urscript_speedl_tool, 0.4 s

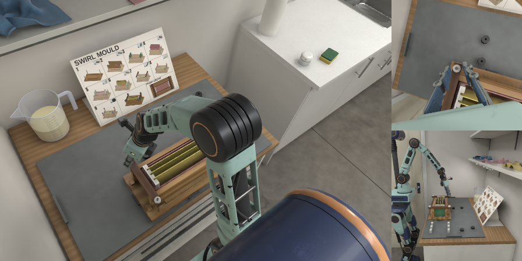R -161 896 499, -31 94 12, 39 1 92, 34. Base. Camera 1052, 6 82 57, 100 -8 0

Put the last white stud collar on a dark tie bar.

speedl(in_tool([0.003, 0.000, -0.009, 0.00, 0.00, 0.00]), a=5)
rq_move(192)
set_base([0.000, 0.000, 0.000])
